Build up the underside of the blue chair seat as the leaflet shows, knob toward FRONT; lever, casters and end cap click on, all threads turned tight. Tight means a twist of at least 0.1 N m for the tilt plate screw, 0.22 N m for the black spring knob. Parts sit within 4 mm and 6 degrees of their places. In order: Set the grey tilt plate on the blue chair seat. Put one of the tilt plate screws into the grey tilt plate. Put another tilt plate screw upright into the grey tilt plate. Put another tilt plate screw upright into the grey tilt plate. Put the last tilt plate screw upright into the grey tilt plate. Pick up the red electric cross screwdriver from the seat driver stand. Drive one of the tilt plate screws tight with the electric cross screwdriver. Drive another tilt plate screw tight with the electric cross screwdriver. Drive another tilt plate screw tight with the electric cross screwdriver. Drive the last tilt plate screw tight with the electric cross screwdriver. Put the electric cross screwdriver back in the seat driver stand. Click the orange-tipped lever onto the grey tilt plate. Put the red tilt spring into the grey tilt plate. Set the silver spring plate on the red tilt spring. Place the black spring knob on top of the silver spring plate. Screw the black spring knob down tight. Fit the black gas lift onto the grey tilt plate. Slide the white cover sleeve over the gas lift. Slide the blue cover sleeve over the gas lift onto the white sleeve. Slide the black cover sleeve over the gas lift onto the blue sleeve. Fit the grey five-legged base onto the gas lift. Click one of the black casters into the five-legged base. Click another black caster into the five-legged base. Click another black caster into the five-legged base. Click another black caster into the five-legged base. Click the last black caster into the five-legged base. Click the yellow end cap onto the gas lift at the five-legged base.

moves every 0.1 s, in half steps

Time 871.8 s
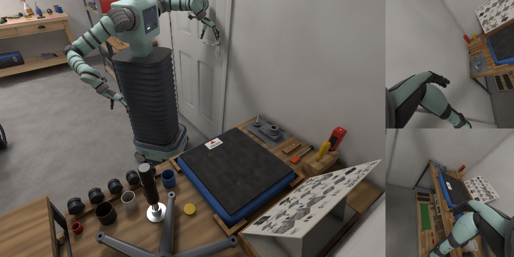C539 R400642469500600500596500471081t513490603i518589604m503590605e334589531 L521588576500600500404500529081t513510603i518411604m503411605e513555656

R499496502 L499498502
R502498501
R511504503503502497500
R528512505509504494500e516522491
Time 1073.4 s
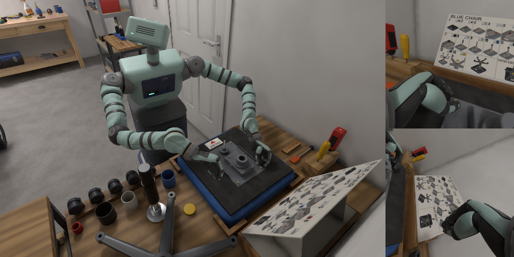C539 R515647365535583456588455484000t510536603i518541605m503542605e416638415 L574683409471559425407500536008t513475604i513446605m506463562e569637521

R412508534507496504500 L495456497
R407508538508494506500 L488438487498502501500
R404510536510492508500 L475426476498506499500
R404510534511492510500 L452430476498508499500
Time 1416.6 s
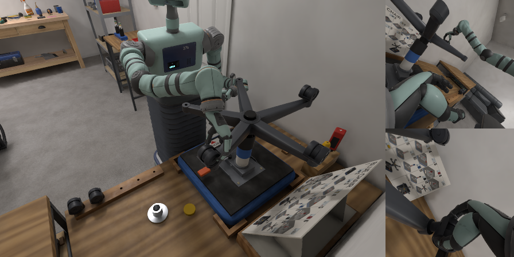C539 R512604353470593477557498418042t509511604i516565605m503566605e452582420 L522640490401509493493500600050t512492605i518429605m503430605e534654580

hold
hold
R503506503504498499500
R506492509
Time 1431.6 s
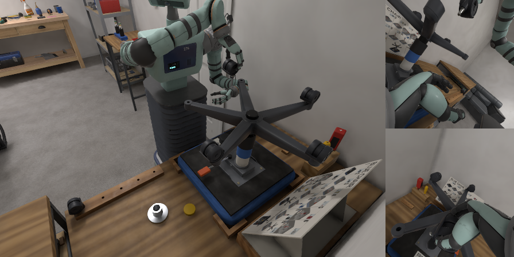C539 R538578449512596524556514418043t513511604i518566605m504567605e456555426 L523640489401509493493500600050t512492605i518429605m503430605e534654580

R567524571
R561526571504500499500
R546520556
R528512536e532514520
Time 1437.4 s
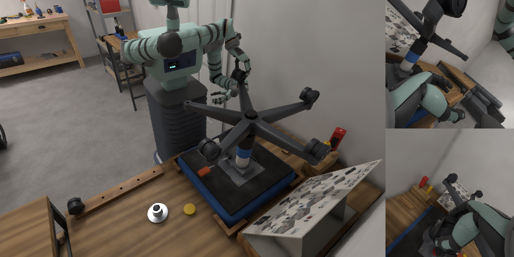C539 R552597469509600503554498416042t513509604i517564605m503564605e477555441 L523640489401509493493500600050t512492605i518429605m503430605e534654580

Ri500501500m500501500
Rt500499500i500501500m500501500
Rt500499500i500502500m500502500
Rt500498500i500502500m500503500
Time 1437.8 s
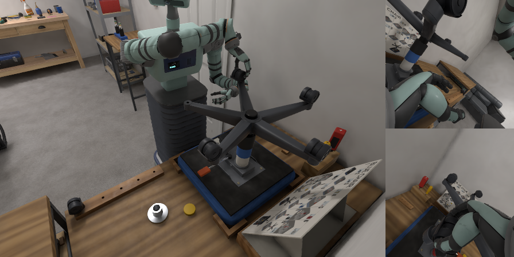C539 R552597469509600503554498416047t513506604i518566605m503566606e477555441 L523640489401509493493500600050t512492605i518429605m503430605e534654580

Rt500495500i500508500m500508500
Rt500492500i500513500m500512500
Rm500510500
hold
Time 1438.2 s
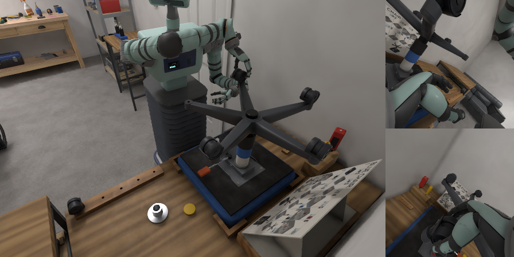C539 R552597469509600503554498416066t513499604i518578606m503577606e477555441 L523640489401509493493500600050t512492605i518429605m503430605e534654580

Rt500499500
hold
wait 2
R498490501
R498480501
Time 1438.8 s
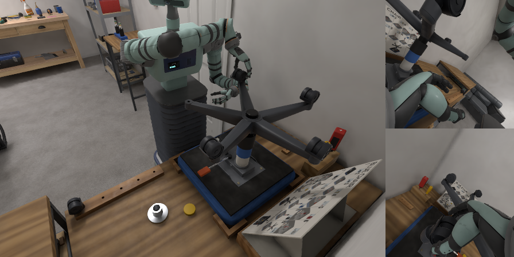C539 R552596469509600503554498416069t513498604i518579605m503579606e477554441 L523640489401509493493500600050t512492605i518429605m503430605e534654580

R496460501
R496444501e495480505
R496448501
R496462501
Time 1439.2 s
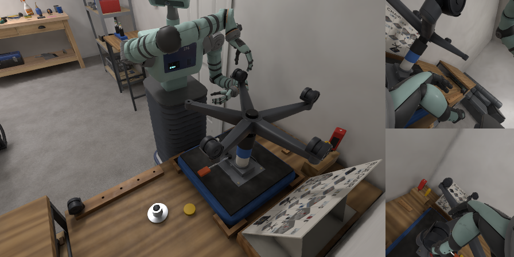C539 R552587469509600503555498416069t513498604i518579605m503579606e476550442 L523640489401509493493500600050t512492605i518429605m503430605e534654580

R498478501
R498492501
hold
hold
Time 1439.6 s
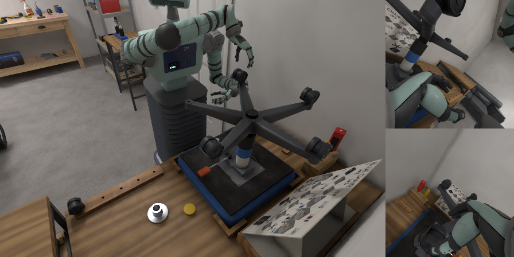C539 R552584469509600503555498416069t513498604i518579605m503579606e475548443 L523640489401509493493500600050t512492605i518429605m503430605e534654580

R476500482t500503500i500498500m500498500
R455504463501500502500t500507501i500497501m500499500
R437506444t500502500i500499500m500499500
R426508433502500501500e430520440
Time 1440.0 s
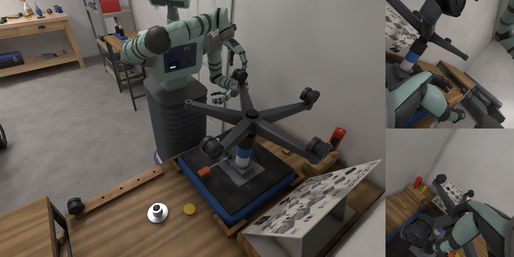C539 R542586460508600504555498416063t513502605i518577606m503578606e467549435 L523640489401509493492500600050t512492605i518429605m503430605e534654580

R421510428503500503500e422524442
R421512430e418524448
R422516432501502504500e415530455
R422518432501502504500e415536461
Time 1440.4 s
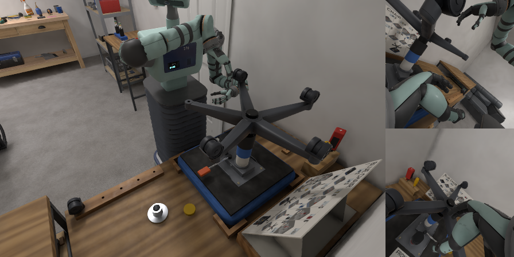C539 R525590444507600505554500416065t513501604i518578605m503578606e449555423 L523640489401509493492500600050t512492605i518429605m503430605e534654580

R422522432501500504500
R422522432
R422524434
R423528436501500504500e408544490
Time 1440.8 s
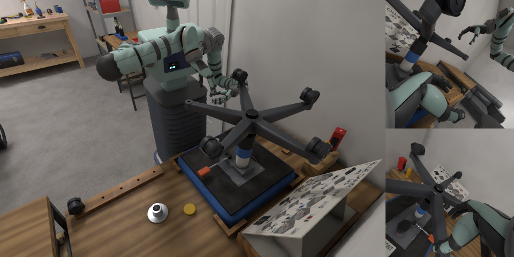C539 R508596428506600506554502416065t513501604i518578605m503578606e427564417 L523640489401509493492500600050t512492605i518429605m503430605e534654580

R423530438e410546497
R424532440e410544506
R422534442501502502500e412540513
R422536442
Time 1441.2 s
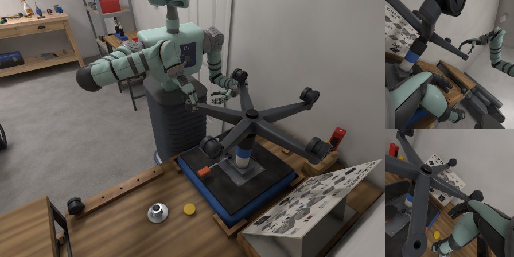C539 R493603416504600507554503416065t513501604i518578605m503578606e407574418 L523640489401509493492500600050t512492605i518429605m503430605e534654580

R423538444499500502500
R423540446
R424542448499500502500
R422542451
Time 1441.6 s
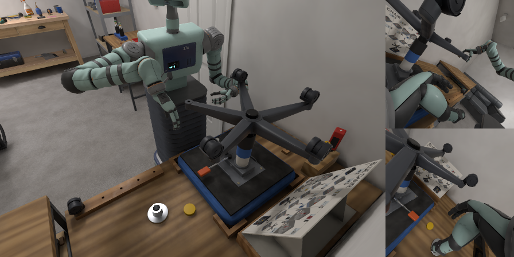C539 R474613401503600506554503416065t513501604i518578605m503578606e388579425 L522640489401509493492500600050t512492605i518429605m503430605e534654580

R423544452501500502500
R423546454
R422548457499500502500
R423550459
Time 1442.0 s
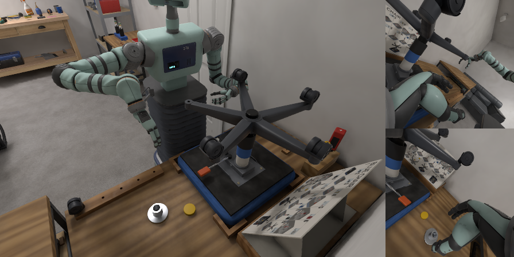C539 R456625391502600506554504416065t513501604i518578605m503578606e375579434 L522640489401509493493500600050t512492605i518429605m503430605e534654580

R421550459
R421552461
R422552465
R421552468499500502500
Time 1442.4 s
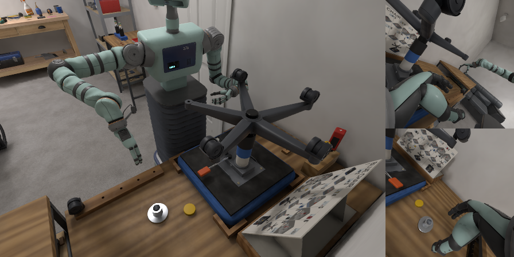C539 R439637382502600506554504416065t513501604i518578605m503578606e367577441 L522640489401509493492500600050t512492605i518429605m503430605e534654580

R419554470497500503500
R420556474
R419556476
R417552477498500501500
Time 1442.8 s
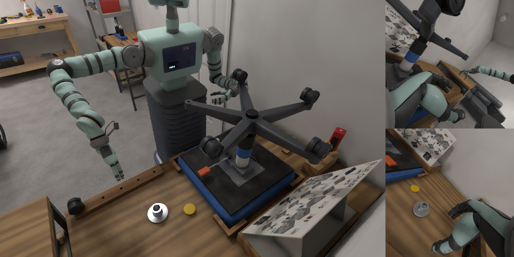C539 R420650375501600505554504416065t513501604i518578605m503578606e364577444 L522640489401509493492500600050t512492605i518429605m503430605e534654580

R418552479
R416552481496498501500
R415552484
R413550484497500503500
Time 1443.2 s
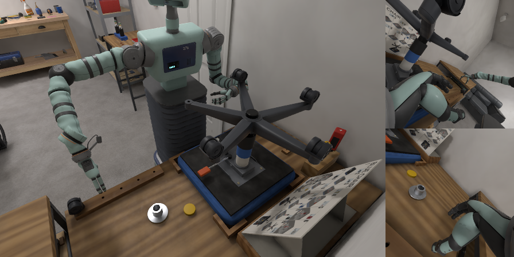C539 R404661370501600504555502417065t513501604i518578605m503578606e362583446 L522640489401509493492500600050t512492605i518429605m503430605e534654580

R411548487497500503500
R410544487496498501500
R408540488496498501500
R411538491
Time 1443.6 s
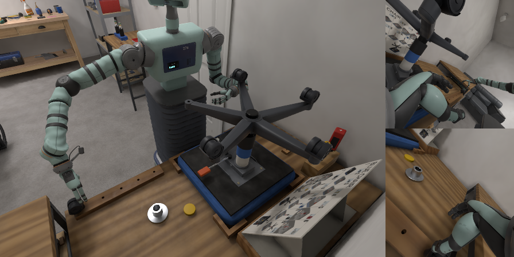C539 R383672367501600502555501417065t513501604i518578605m503578606e362597449 L522640489401509493492500600050t512492605i518429605m503430605e534654580

R432528495497500503500
R458516497
R479506499
hold
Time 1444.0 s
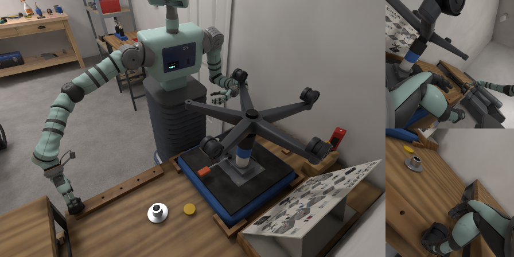C539 R372678365501600500555500417065t513501604i518578605m503578606e364604449 L522640489401509493492500600050t512492605i518429605m503430605e534654580

hold
hold
hold
R502494501
R504494501
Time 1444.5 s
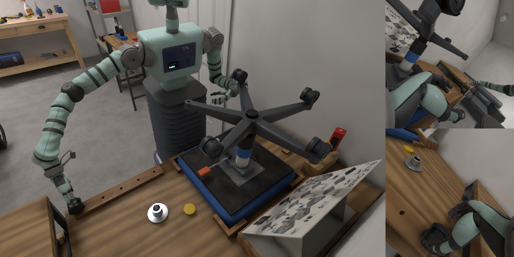C539 R372677365500600500555500417065t513501604i518578605m503578606e364604449 L522640489401509493493500600050t512492605i518429605m503430605e534654580

hold
R503496503
hold
hold
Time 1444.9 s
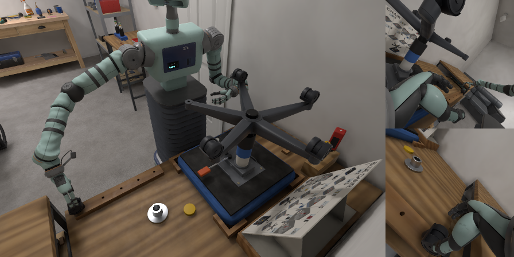C539 R373677365500600500556500417065t513501604i518578605m503578606e364604449 L522640489401509493493500600050t512492605i518429605m503430605e534654580

R499518502
R499540502498502499500
R499544502
R499538502500502500500
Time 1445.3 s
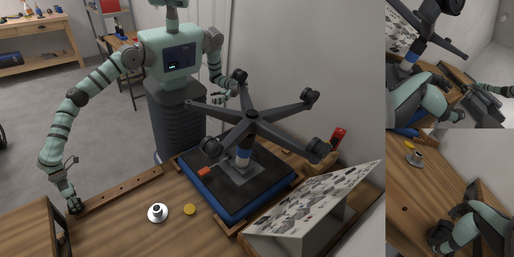C539 R372686365501600500555499416065t513501604i518578605m503578606e367610449 L522640489401509493492500600050t512492605i518429605m503430605e534654580

R501526504501502502500
R501516504
R501506502
hold
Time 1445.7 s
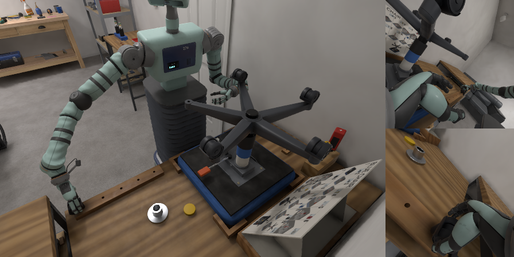C539 R372690365500600500554500416065t513501604i518578605m503578606e370614448 L522640489401509493493500600050t512492605i518429605m503430605e534654580

R501496502
hold
Rt500504500i500498500m500498500
Rt500506500i500496500m500495500
Rt500506500i500496500
Rt500506500i500496500m500495500
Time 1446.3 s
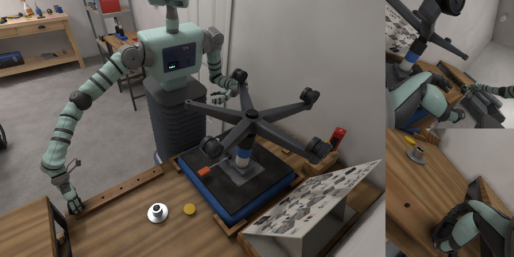C539 R372690365500600500554500416055t513507604i518574605m503574606e370614448 L522640489401509493493500600050t512492605i518429605m503430605e534654580

Rt499505500i500496500m500495500
Rt499505500i500496500m500495500
Rt499500500i500495500m500495500
Rt500499500i500495500m500495500
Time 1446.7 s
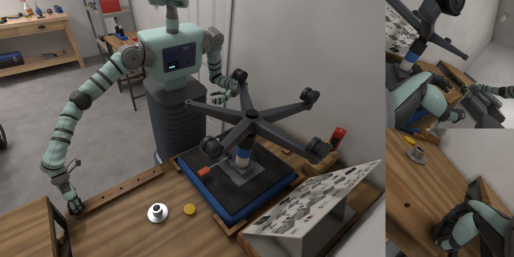C539 R372690365500600500554500416047t513510604i518570605m503569606e370614448 L522640489401509493493500600050t512492605i518429605m503430605e534654580

Ri500495500m500499500
Ri500495500
Rt500502500i500499500m500499499
Rt501510499i500496499m500496499
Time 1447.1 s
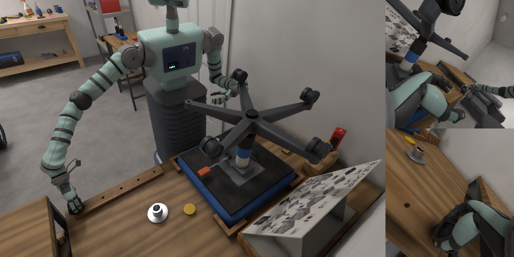C539 R372690365500600500554500416046t513508604i518566606m503567605e370614448 L522640489401509493493500600050t512492605i518429605m503430605e534654580

Rt501518498i500491499m500493499
Rt501522497i500487498m500492499
hold
Rt501522496i499486497m500491498
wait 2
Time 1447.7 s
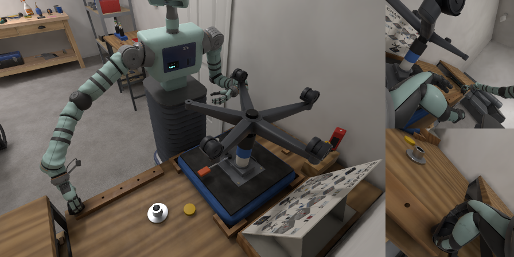C539 R372690365500600500554500416043t513510604i517565605m503566605e370614448 L522640489401509493493500600050t512492605i518429605m503430605e534654580

R501492502
R501484502500502500500
R501472504
R503464503
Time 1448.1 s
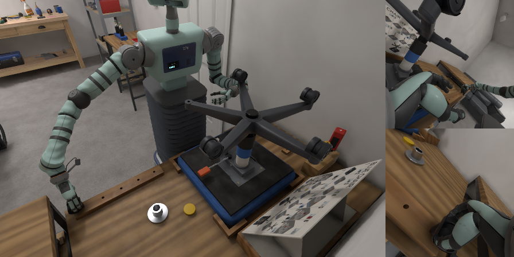C539 R372687365500600500553500415043t513510604i517565605m503566605e368612449 L522640489401509493493500600050t512492605i518429605m503430605e534654580

R508452506
R519444509
R538438517501498504500e469428508
R556434524502498506500e475410499
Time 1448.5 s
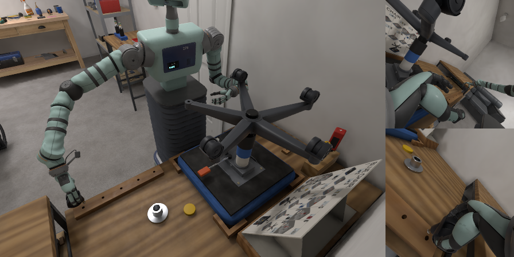C539 R377676367499600500554501416043t513510604i517565605m503566605e361600451 L522640489401509493493500600050t512492605i518429605m503430605e534654580

R569434531502498506500e485402498
R575432532502498506500e498402492
R577430533503496505500
R577428531503498505500
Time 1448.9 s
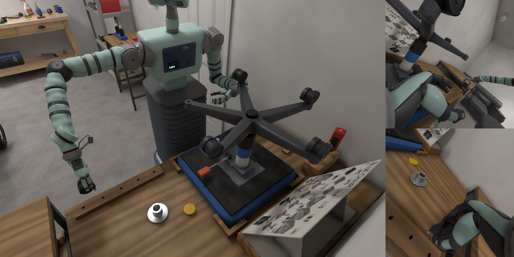C539 R390664373494600501555504416043t513510604i517565605m503566605e360578450 L522640489401509493493500600050t512492605i518429605m503430605e534654580

R574428530503498505500
R574428530
R577428531501498504500
R576428529501498504500
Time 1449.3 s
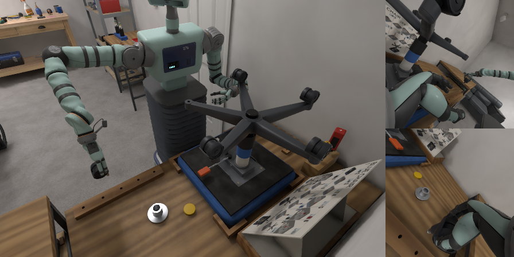C539 R408647381490599503556508417043t513510604i517565605m503566605e362565450 L522640489401509493493500600050t512492605i518429605m503430605e534654580

R576428529501498504500
R575430532501498504500
R575430532
R575430532502500501500
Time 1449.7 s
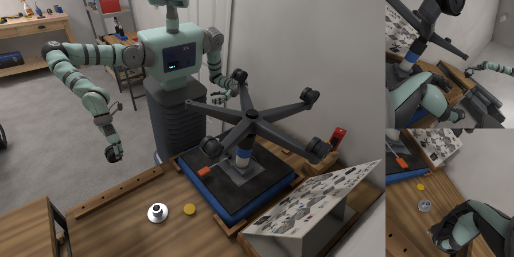C539 R425632387487599503556510418043t513510604i517565605m503566605e364562450 L522640489401509493493500600050t512492605i518429605m503430605e534654580

R575432534503500503500
R574432536
R574434536501498502500
R574436538501498504500
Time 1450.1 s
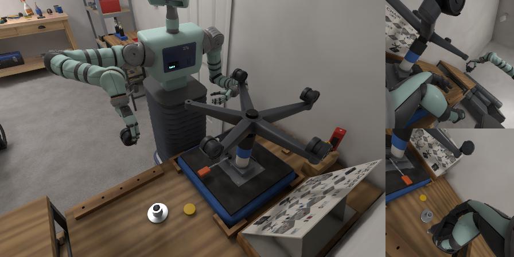C539 R441618395485599504556512418043t513510604i517565605m503566605e367570443 L522640489401509493493500600050t512492605i518429605m503430605e534654580

R575438542
R576440544501500502500t500522496
R576442544
R577442546502500501500
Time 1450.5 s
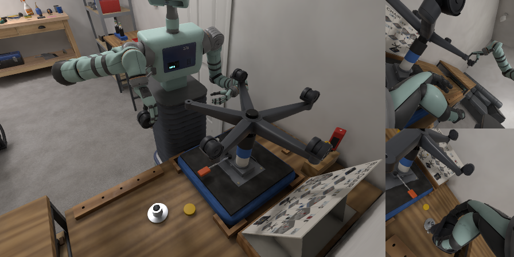C539 R458605404483598505556513418043t512510604i517565605m503566605e380574430 L522640489401509493493500600050t512492605i518429605m503430605e534654580

R579446547
R580448549
R580450549500500500500
R580454551
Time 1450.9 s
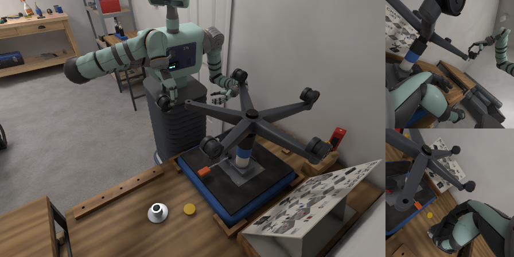C539 R476594415482598506556515418043t512510604i517565605m503566605e399567421 L522640489401509493493500600050t512492605i518429605m503430605e534654580

R581456553e592458481
R578460549e592462488
R558468540e570470498
R536478527
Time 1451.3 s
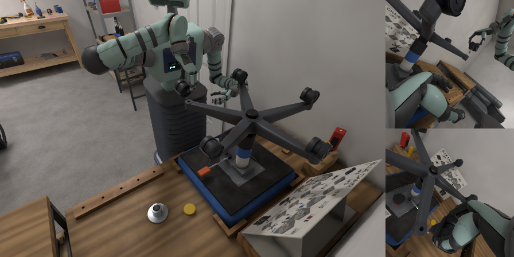C539 R492587425482598506556515418043t512510604i517565605m503566605e418558419 L523640489401509493493500600050t512492605i518429605m503430605e534654580

R516488512
hold
hold
hold
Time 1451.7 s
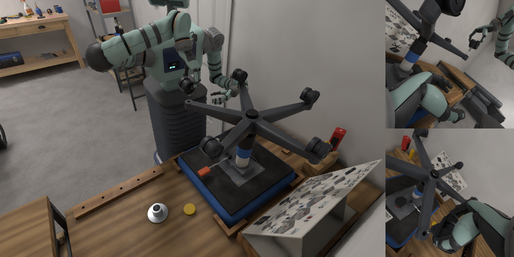C539 R494585426482598506556515418043t512510604i517565605m503566605e420556419 L523640489401509493493500600050t512492605i518429605m503430605e534654580

hold
R499496504500502500500
R500504506495502505500
R500518508489500511500
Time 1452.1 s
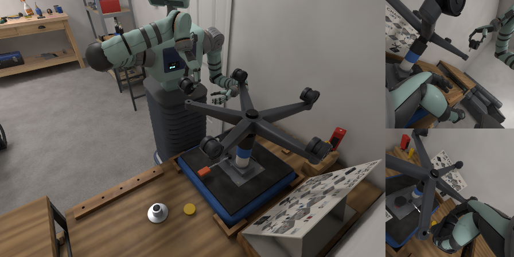C539 R494586427482598505555515418043t512510604i517565605m503566605e421556419 L523640489401509493493500600050t512492605i518429605m503430605e534654580

R500524508487500512500
R500520506
R499514504499500502500
R499510502
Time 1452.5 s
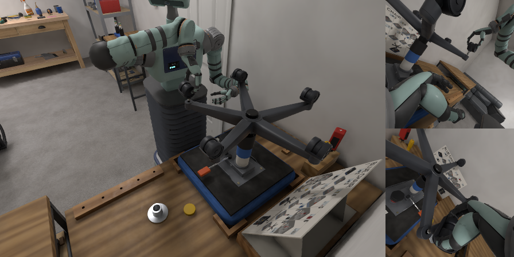C539 R494591427475597499554513417043t512510604i517565605m503566605e424555419 L523640489401509493493500600050t512492605i518429605m503430605e534654580

R498506501
R500504500
R501500502499500496500
R495498503495500489500
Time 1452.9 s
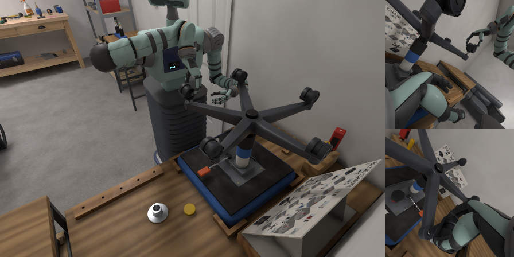C539 R495593427475597499554513417043t512510604i517565605m503566605e424557419 L523640489401509493493500600050t512492605i518429605m503430605e534654580

R489498505494500485500
R487500506495500483500
R487502506496500485500
R487506506494500487500e478526496
